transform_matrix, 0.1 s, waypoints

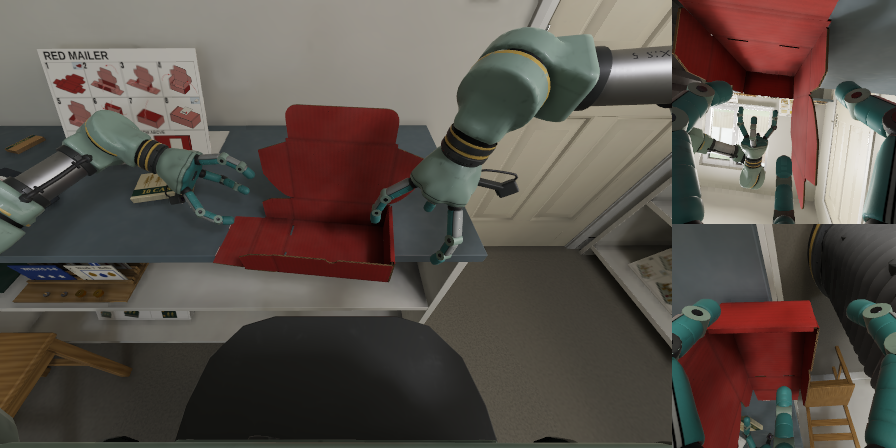R 396 -137 934, 2 18 -98, -79 60 9, 120, tips 0 -68 147, 58 34 147, -59 34 146. L 502 203 910, -10 -87 -48, 83 20 -53, 99, tips 0 58 147, 50 -29 147, -50 -29 147. Base. Head 0 49. Camera 103 0 1272, 66 0 -75, 0 -100 0
right matrix: -0.609 -0.793 0.022 0.396 -0.778 0.602 0.180 -0.137 -0.155 0.092 -0.984 0.934; gripper: 0.120; thumb: 0.000 -0.068 0.147; index: 0.058 0.034 0.147; middle: -0.059 0.034 0.146
left matrix: -0.553 0.827 -0.101 0.502 0.452 0.196 -0.870 0.203 -0.700 -0.527 -0.482 0.910; gripper: 0.099; thumb: 0.000 0.058 0.147; index: 0.050 -0.029 0.147; middle: -0.050 -0.029 0.147
base: 0.000 0.000 0.000
head: 0.001 0.849

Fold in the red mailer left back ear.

right matrix: -0.657 -0.754 0.008 0.408 -0.754 0.657 0.000 -0.051 -0.005 -0.006 -1.000 0.898; gripper: 0.121; middle: -0.060 0.035 0.147
left matrix: -0.552 0.827 -0.103 0.512 0.440 0.185 -0.879 0.183 -0.708 -0.530 -0.466 0.868; gripper: 0.100; thumb: 0.000 0.059 0.147; index: 0.051 -0.029 0.147; middle: -0.049 -0.029 0.147
base: 0.000 -0.001 0.000
head: 0.005 0.846
